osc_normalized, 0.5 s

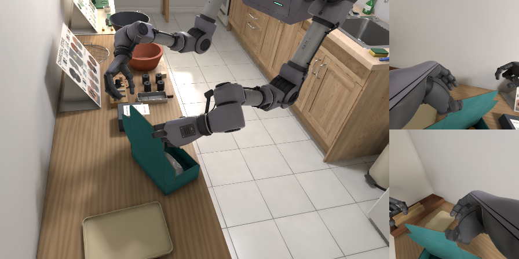R 587 -119 1136, 2 75 -66, 100 2 5, 32, tips 15 23 124, 23 70 125, 5 71 125, -11 40 66, -27 37 60. L 580 101 1132, 0 -75 -66, -99 8 -9, 33, tips 15 -23 125, 23 -70 125, 5 -70 125, -11 -40 66, -27 -38 59. Base. Camera 976 657 1748, -51 -54 -67, -77 63 8

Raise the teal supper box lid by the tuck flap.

[-0.038, 0.065, -0.052, 0.011, -0.024, 0.056, 0.33, 0.000, 0.000, 0.000, 0.000, 0.000, 0.000, 0.000, 0.000, 0.000, 0.000, 0.000, 0.000, 0.000, 0.000, 0.000, -0.005, -0.018, -0.033, -0.017, 0.031, -0.010, 0.32, 0.000, 0.000, 0.000, 0.000, 0.000, 0.000, 0.000, 0.000, 0.000, 0.000, 0.000, 0.000, 0.000, 0.000, 0.000, 0.000, 0.000, 0.000]
